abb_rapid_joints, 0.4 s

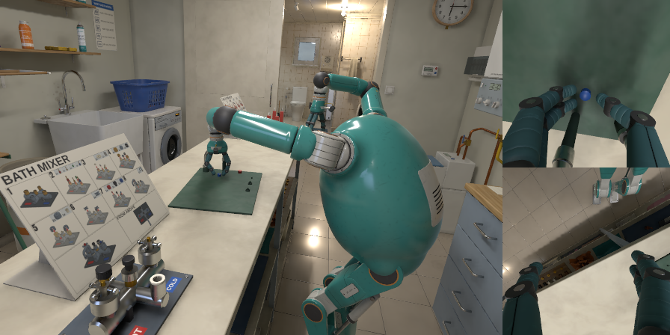R joints 138 93 -81 130 123 -96 -20, 345 -239 201, 0 -1 -100, 4 100 -1, 126, tips 0 -75 146, 12 74 147, -12 74 147. L joints 120 51 -96 71 -69 79 80, 601 149 29, -6 -4 -100, 80 60 -7, 27, tips 0 23 145, 12 -22 146, -12 -21 147. Torso joints 400. Base. Camera -308 1083 501, 58 -75 -33, -78 -63 5
T_ROB_R: MoveAbsJ [138.0,93.1,-80.8,130.2,122.9,-96.5,-19.8], vmax, fine, tool0;
T_ROB_R: g_MoveTo 126.1;
T_ROB_R: Set_thumb [0.0,-74.9,145.6];
T_ROB_R: Set_index [11.5,73.6,146.7];
T_ROB_R: Set_middle [-11.5,73.6,146.7];
T_ROB_L: MoveAbsJ [119.6,50.7,-95.9,71.4,-69.0,79.1,79.5], vmax, fine, tool0;
T_ROB_L: g_MoveTo 27.3;
T_ROB_L: Set_thumb [0.0,23.1,145.0];
T_ROB_L: Set_index [11.5,-22.0,146.3];
T_ROB_L: Set_middle [-11.5,-20.6,146.6];
Set_torso [400.1];
Set_base [0.0,0.0,0.0];

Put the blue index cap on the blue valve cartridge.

T_ROB_L: MoveAbsJ [119.2,50.6,-96.0,71.4,-69.2,78.6,79.5], vmax, fine, tool0;
T_ROB_L: g_MoveTo 15.5;
T_ROB_L: Set_thumb [0.0,17.9,145.0];
T_ROB_L: Set_index [11.5,-15.7,146.3];
T_ROB_L: Set_middle [-11.5,-12.8,146.6];
Set_base [0.0,0.1,0.0];
